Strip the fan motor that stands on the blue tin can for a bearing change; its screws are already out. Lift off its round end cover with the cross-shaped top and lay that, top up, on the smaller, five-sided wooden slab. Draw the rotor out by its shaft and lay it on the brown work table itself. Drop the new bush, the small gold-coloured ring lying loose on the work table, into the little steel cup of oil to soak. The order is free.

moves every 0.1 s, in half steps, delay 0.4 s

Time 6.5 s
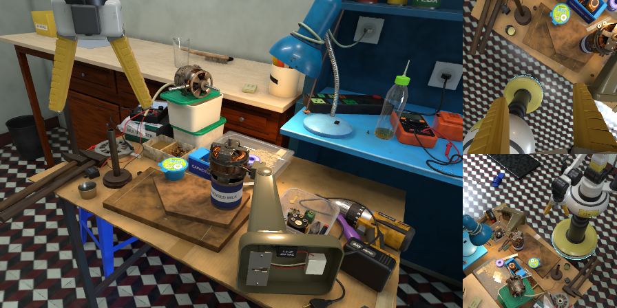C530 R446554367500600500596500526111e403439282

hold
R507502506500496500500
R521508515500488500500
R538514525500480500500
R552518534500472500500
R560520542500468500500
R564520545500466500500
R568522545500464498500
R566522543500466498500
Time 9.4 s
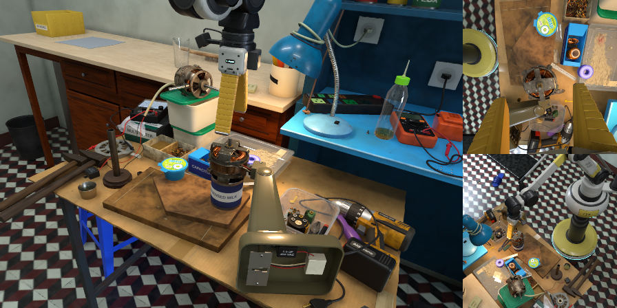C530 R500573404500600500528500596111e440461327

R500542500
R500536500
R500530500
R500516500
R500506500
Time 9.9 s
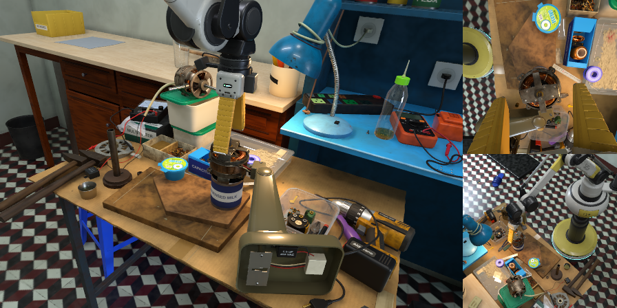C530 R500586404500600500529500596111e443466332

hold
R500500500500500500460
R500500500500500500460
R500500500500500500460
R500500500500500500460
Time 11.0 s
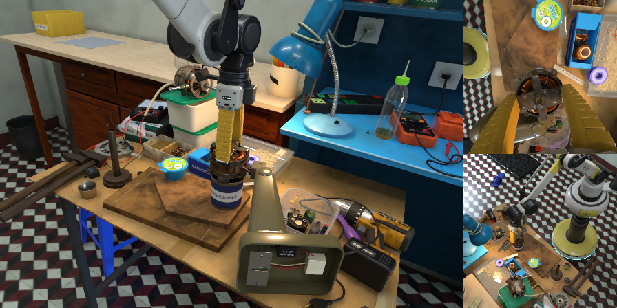C530 R500591404500600500529500596077e445469334

R500450500
R498444500
R485446501500504500500
R467456501500510500500
R440480503500518500500
R417502506500526500500
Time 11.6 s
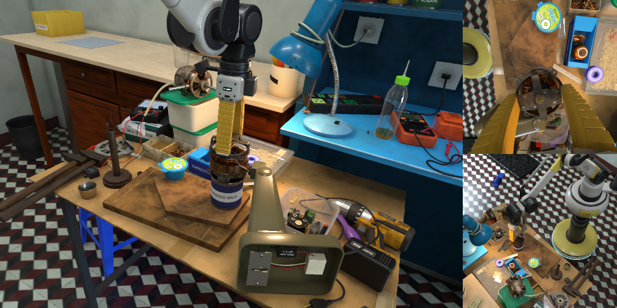C530 R500585404500600500529500596077e443466332

R409514505500530502500
R419514505500526502500
R440510503500520502500
R456506503500514502500
R479502502
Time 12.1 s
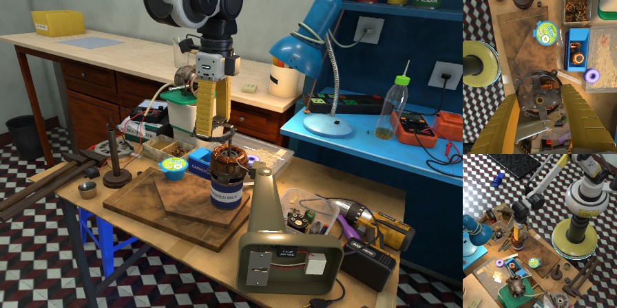C530 R488577405501600500541500591077e435459328

hold
R500500500
hold
hold
R500508500e500508500
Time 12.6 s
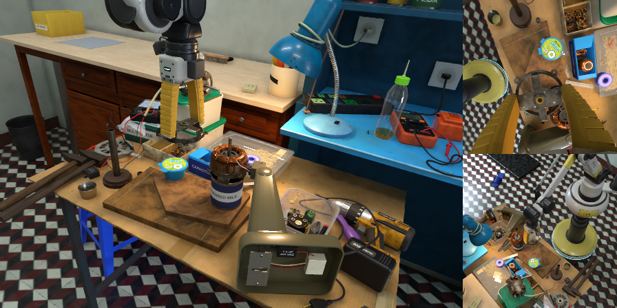C530 R473579406500600500556500583077e429457328

R500522500e500520500
R500536500e500532500
R500546500e502540502
R500546500e502542502
R502540500e500540500
R500534500e498536498
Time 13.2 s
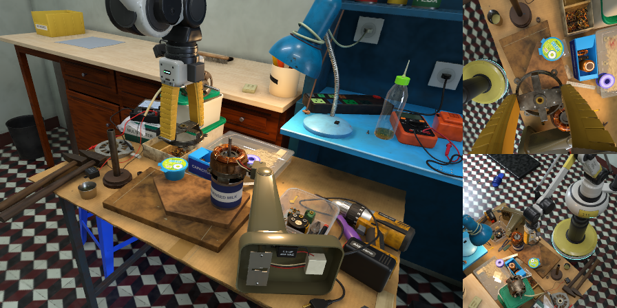C530 R473582406500600500555500583077e430459328

R500536500e498536498
R500534500e498536498
R500534500e499536496
R500538500e500538498
R500536500e498538498
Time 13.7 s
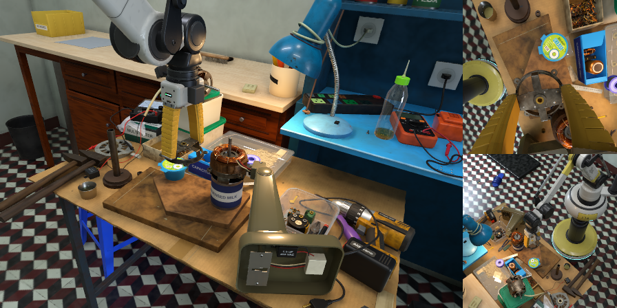C530 R473593406500600500555500583077e430470329

R500538500e498540498
R500536500e498540498
R500526500e495534493
R500512500
hold
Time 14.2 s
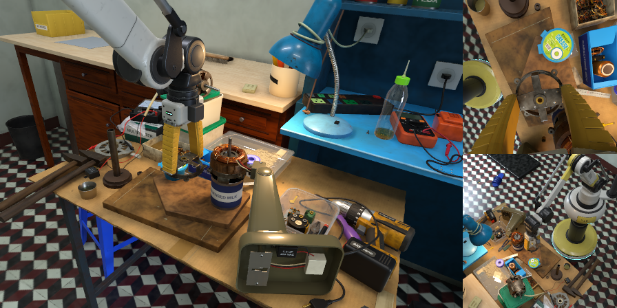C530 R473603406500600500555500583077e430480329

hold
hold
hold
R500518500
R500536500
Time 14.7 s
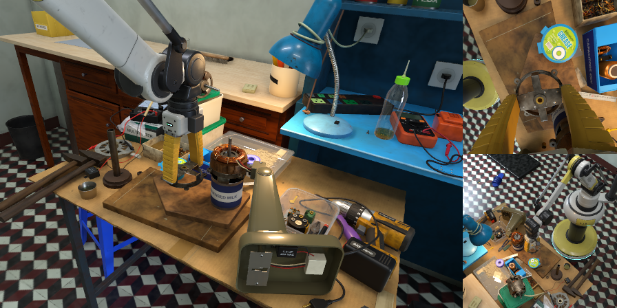C530 R473609406500600500555500583077e429487328

R500544500500502500500
R500542498
R500538500
R500532500
R498528500
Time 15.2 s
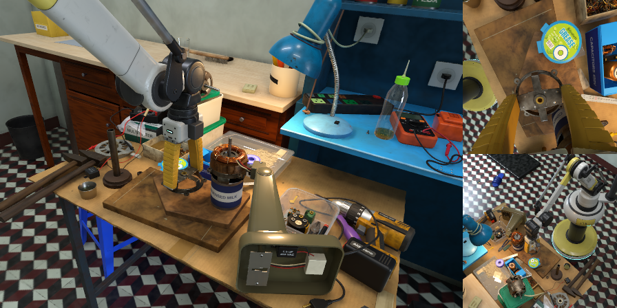C530 R473614406500600500556500583077e431488330

R500524500502500500524
R500514500
hold
hold
hold
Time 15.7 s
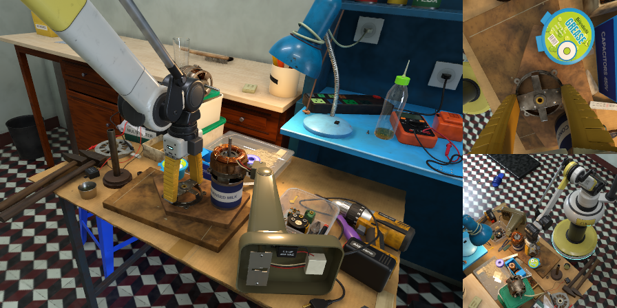C530 R473624406500600500556500583077e433493335

hold
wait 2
R500478500
R500454498498500498460
R500438480496498491460
R499438459491496486460
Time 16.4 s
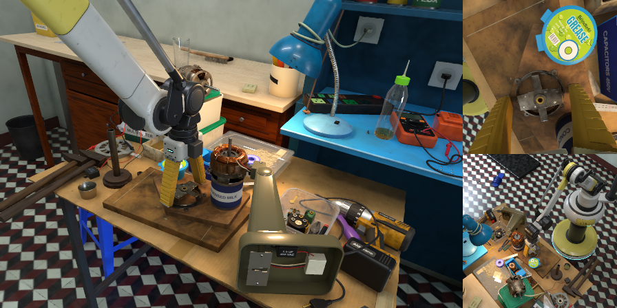C530 R473625406500600501556500583100e434493335

R496446432487496477460
R497460418482496469460
R501470410481494465464
R510478416479494467500
R525490430479494467500
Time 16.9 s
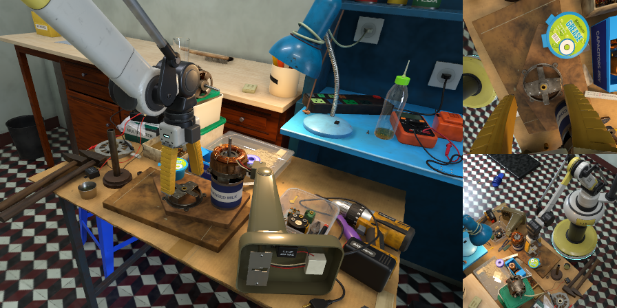C530 R473613401505600497555499584074e429486328

R541504441479494465500
R561522456479494465500
R577536468479494467500
R591548479479496467500
R592552489480496469500
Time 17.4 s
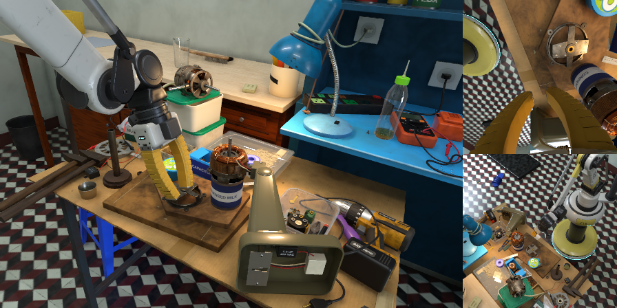C530 R475605379535592482550498587025e420479318

R592554493482496469500
R588554490484496472500
R570548489488496481500
R556546488494498489500
R540538486
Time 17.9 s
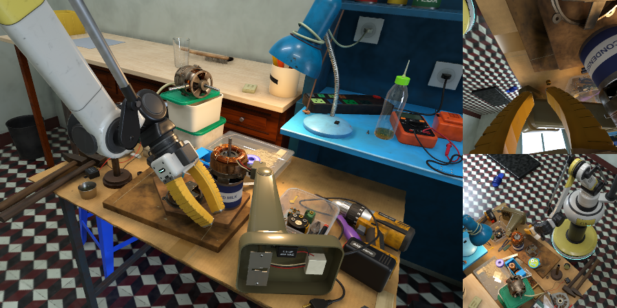C530 R496615371561574470545499589025e428490333

R529530488
R516518493
R505506497
hold
hold
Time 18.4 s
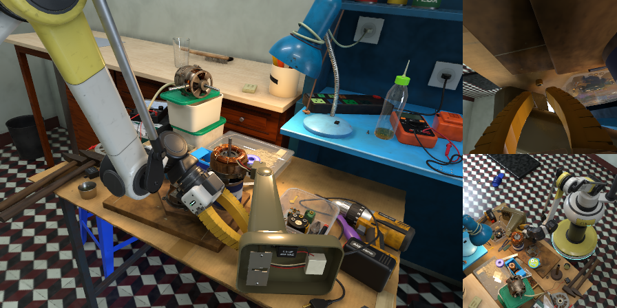C530 R514627368572561466543500590025e440506345

hold
R502504500
R506508499
R509510498
R507508497
R507508497
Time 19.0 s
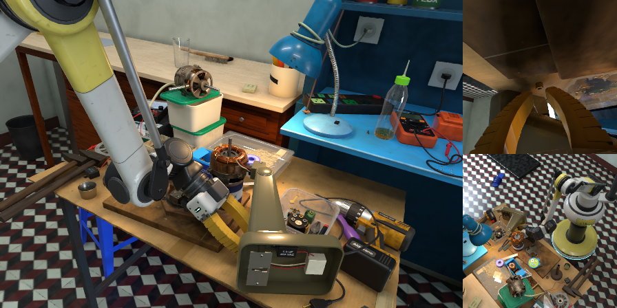C530 R516629367572561466543500590025e442508345

R507508495
R509508496
R509506496
R509506496
R507506495
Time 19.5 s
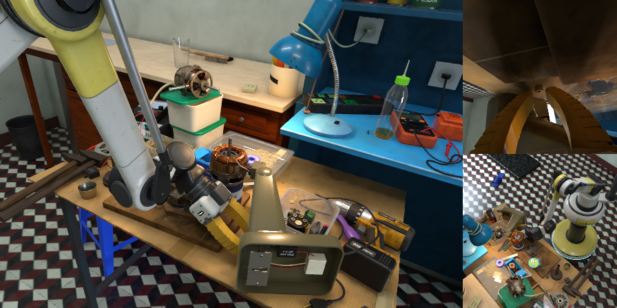C530 R517632367572561466543500590025e444510346

R505508497
R502510500
R502510500
R500500500
hold
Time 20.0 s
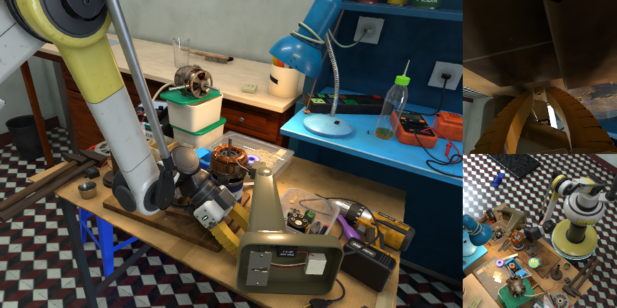C530 R520633366572561466543500590025e446511346

hold
hold
hold
hold
R500500502500500500490
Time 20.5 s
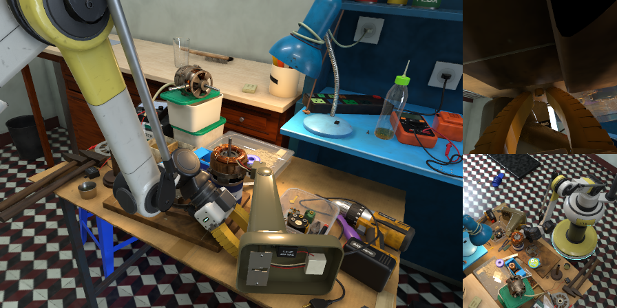C530 R520634365572561466543500590025e446512346

R500500502500498500490
R500500502500498500490
R500500500
hold
R500500500500500500493
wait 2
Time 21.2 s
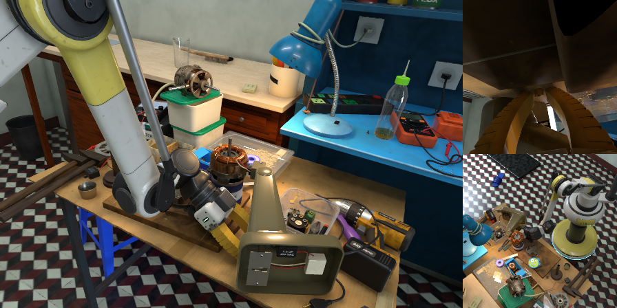C530 R520634366572561467542500591025e446512346

hold
hold
hold
hold
R487490505
R473478511500502502500
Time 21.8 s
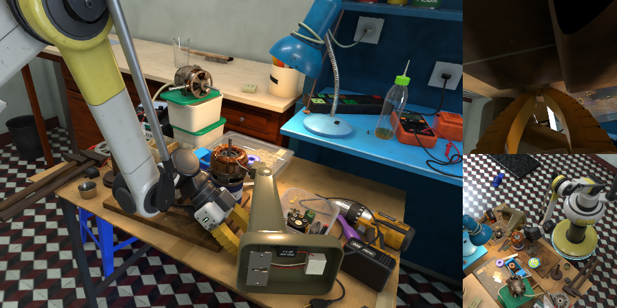C530 R520634366572561467542500591013e446512346

R458470513503504503500
R450470514507508506500
R432468514512512511500
R417468515517516514500
R406466516519518516500
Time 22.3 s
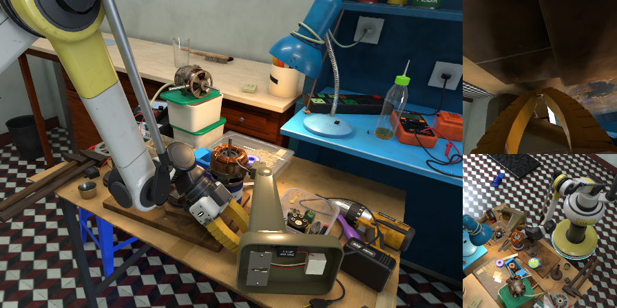C530 R516631367571561466543500590013e444510346

R404468520519518518500
R403470524520520519500
R406476527521520517500
R405482533522520519500
R404486536522520521500
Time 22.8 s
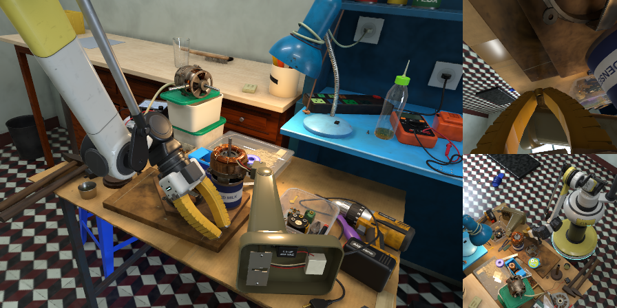C530 R495622371560573467554493584013e432497340

R408492539524522522500
R409498544524522522500
R410500548524520522500
R407502549524520520500
R407502549524522520500
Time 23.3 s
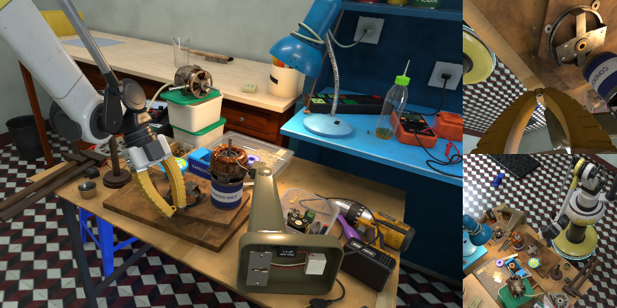C530 R469617380541587474570488570013e421486332

R407502549524522522500
R409502550524520522500
R409502550526520522500
R407502551526522522500
R409500550524522522500
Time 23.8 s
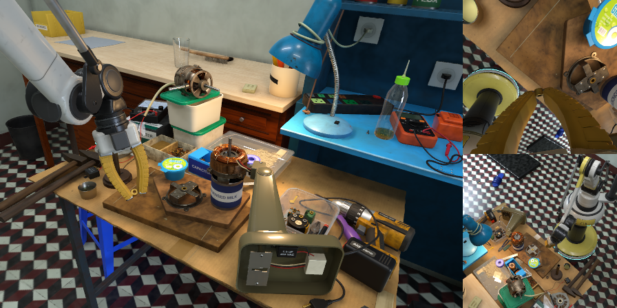C530 R444617392521597487585488552013e414483328

R414500547522520519500
R426500541521516517500
R442500532517512514500
R462500523512510511500
R481502512
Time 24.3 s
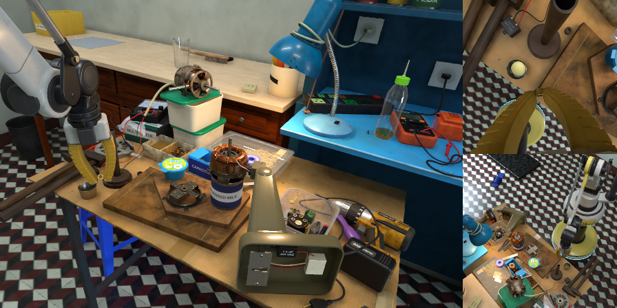C530 R419617405503600506594495532013e409482327

hold
hold
hold
R500512500
R500526500
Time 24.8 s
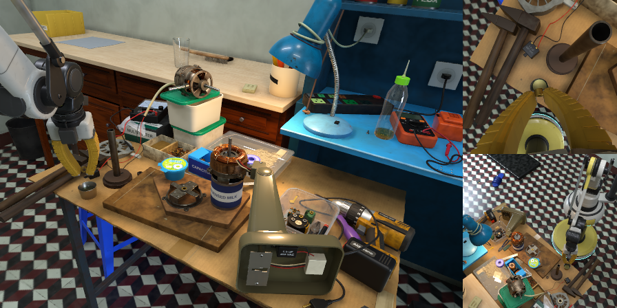C530 R408617412496599516597500524013e406482327

R500534500
R498536500
R498532500
R498526500500500500512
R500512500
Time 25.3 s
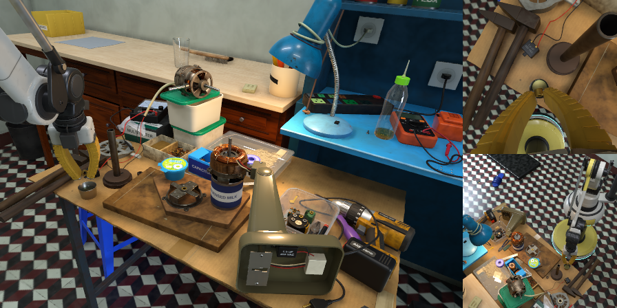C530 R408621412496599517597500524013e406483329

hold
hold
hold
hold
hold
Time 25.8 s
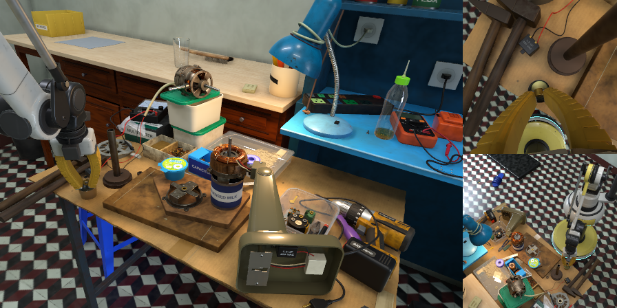C530 R408627412496598517597500524013e406487335

hold
hold
R502480500
R506456499500500500510
R525436497498504500500
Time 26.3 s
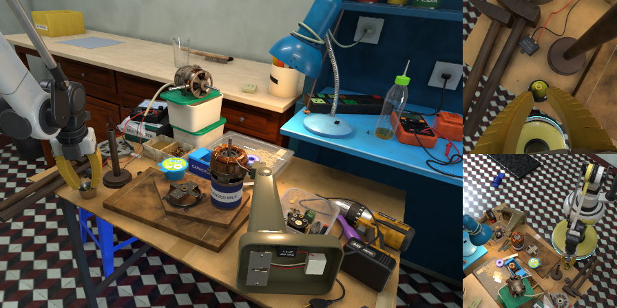C530 R408627412496598517597500524024e406487335

R548430496498510500500
R569434494498514502500
R581440493496514501500
R589442495496516499500
R592440493496516499500
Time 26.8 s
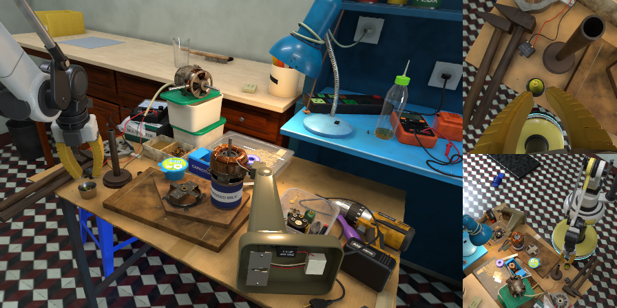C530 R411616411496599516598501522024e407482328

R590444493496516499500
R591444495494518499500
R592448493494518499500
R594452492497516497500
R598456493497516497500
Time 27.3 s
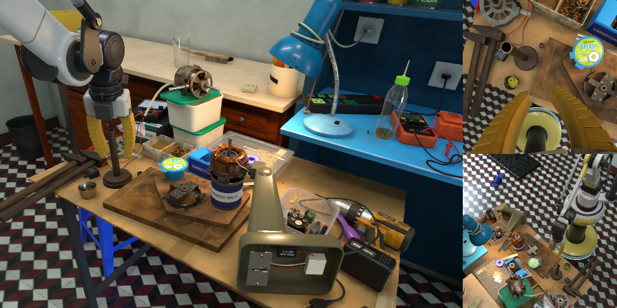C530 R434599409497599512600502508035e412477317

R602460493494518499500
R604468492494520499500
R602472492494520499500
R602474492494520499500
R602478493494518499500
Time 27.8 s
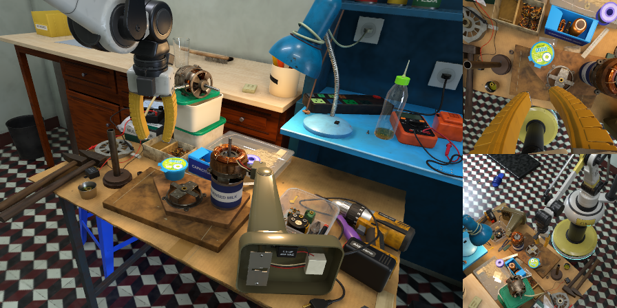C530 R459586408498600508600502492035e417476313

R597480495495518497500
R589480495495516497500
R567484494497512497500
R546490496498508500500
R521496498
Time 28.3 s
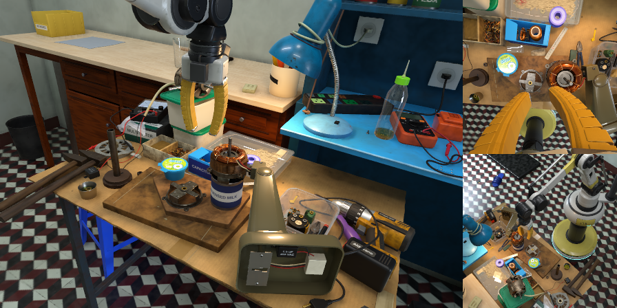C530 R487578406499600502597502474035e427480317

R508500500
hold
hold
R498520500498502498489
R498538500
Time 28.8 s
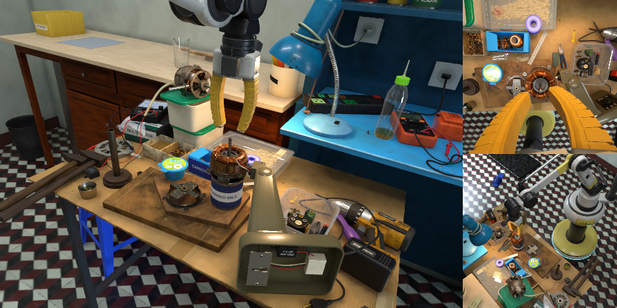C530 R500576405499600500594501466035e434484320

R500546500500500498500
R500546500
R500542500
R500536500
R500520500
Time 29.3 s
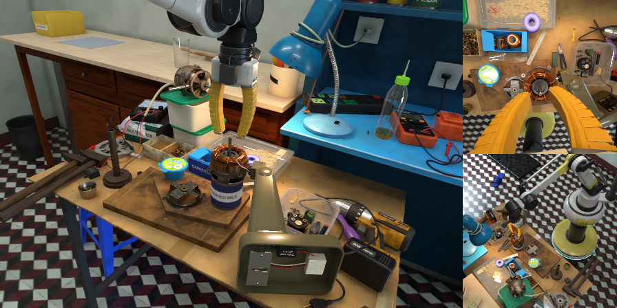C530 R500581404500600500594500466035e435485321

hold
hold
R500500500500500500475
hold
hold
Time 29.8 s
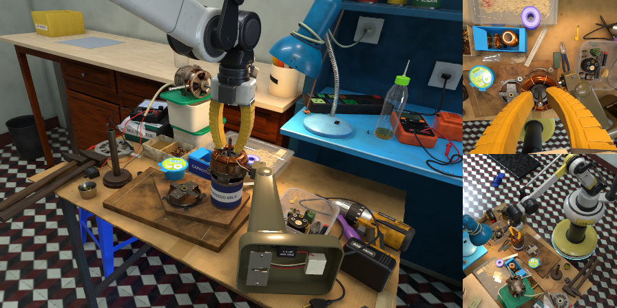C530 R500589404501600500594499466025e437487323

hold
hold
R500500500
hold
hold
R500482500
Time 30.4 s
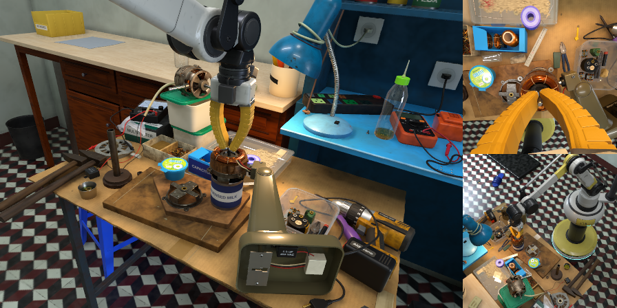C530 R500589404501600500594499466000e437487323

R500464500
R500450498500500502500
R500444500
R500438500
R500432500
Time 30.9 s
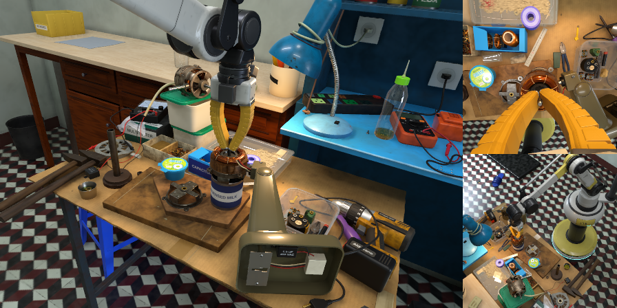C530 R500588404501600500594499466000e436486323

R500426500502500498500
R500418500504500499500
R499414496505502497500
R499418485507502497500
R498450453516506493500
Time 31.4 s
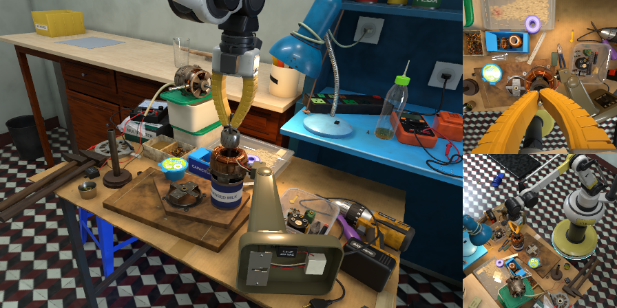C530 R500572404500600500594500466000e434483320

R498484416523512489500
R496504395527514488500
R496518397529516488500
R497538409530514486500
R497556420528512484500
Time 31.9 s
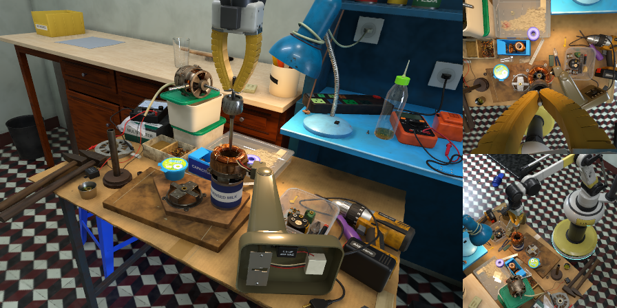C530 R500553400503600506593500464000e428477310

R500576434529510482500
R500586451528508484500
R501586459526508483500
R500578463524508485500
R498562471517506489500
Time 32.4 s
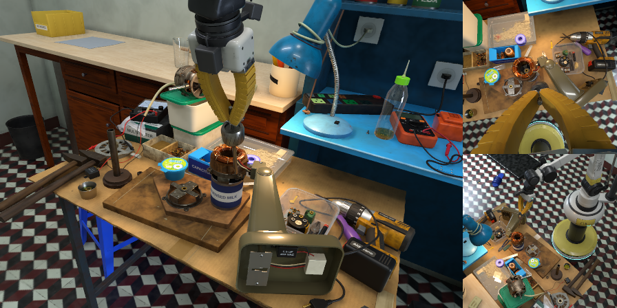C530 R499561374518593533588500452000e408469284

R498540481510504494500
R498520491505502497500
hold
hold
hold
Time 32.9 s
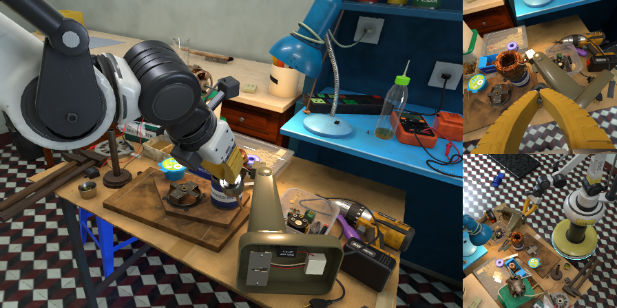C530 R500583364534578552584500446000e408469283

R498518498
R498540498502502498500
R501552496502504498500
R499556496502504498500
R499558496502504498500
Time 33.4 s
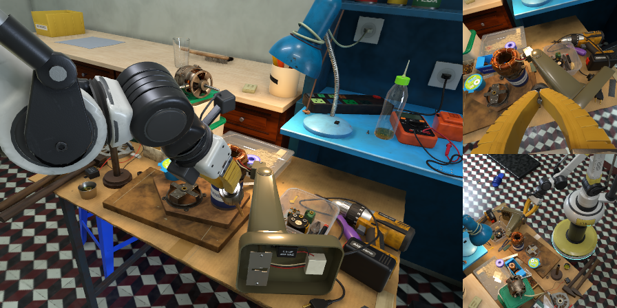C530 R499585363535577554584500445000e409469284

R497558493500504500500
R491552484495508505500
R485544476490510508500
R484544478485510511500
R491548486483510513500
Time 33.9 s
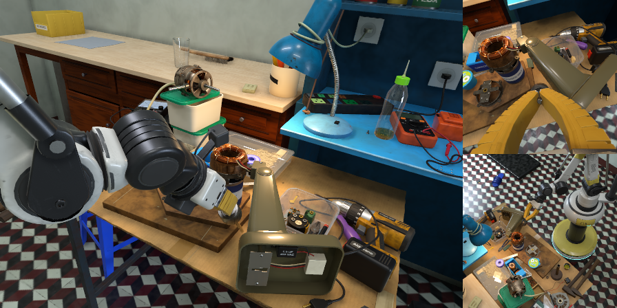C530 R499599362539574555582500443000e424472294

R497552493482508515500
R502552500482504517500
R505548503482504515500
R505542503483504513500
R503534503487502512500
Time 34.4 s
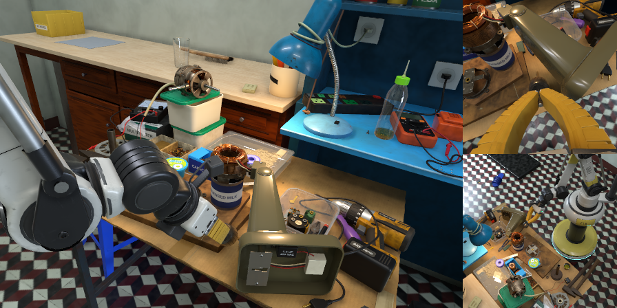C530 R496613357538581545577500436000e434476301

R503528503490500510500
R502526502490500508500
R502526502490500508500
R503524503490500508500
R504522501492500508513
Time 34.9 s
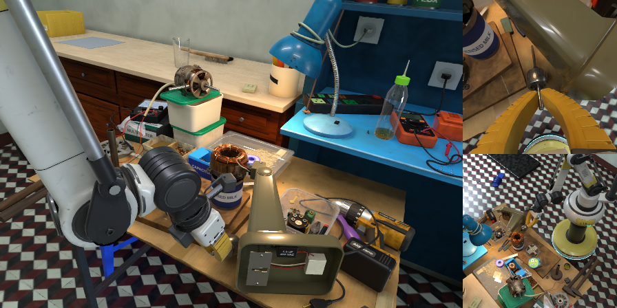C530 R497625358529590532575500433003e442483309

R502514500
hold
hold
hold
hold
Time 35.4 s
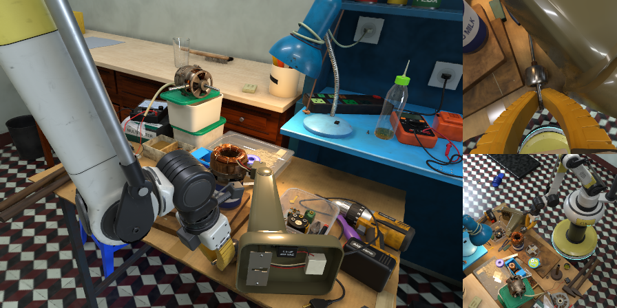C530 R498632358523594525575500433005e447487314

hold
hold
R495482497
R490460492500500500540
R485438486498500502540
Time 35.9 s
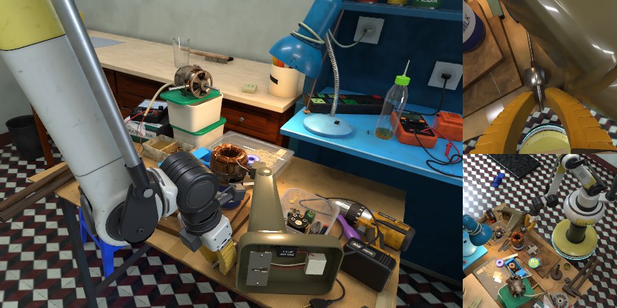C530 R498632358522594524575500433020e447487314

R481424486498500502540
R473416490498500502540
R469412493495500503540
R470416496495500505540
R474426496497500503540
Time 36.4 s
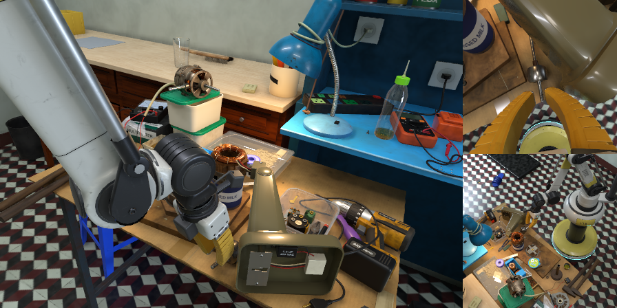C530 R496622356521595523575500433026e440481309

R482446498498500502540
R488464499498500502531
R494482501
hold
hold
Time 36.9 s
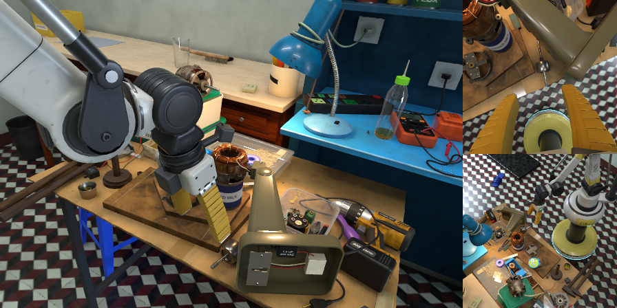C530 R488600354518597519574500433093e418471292

hold
hold
hold
hold
hold
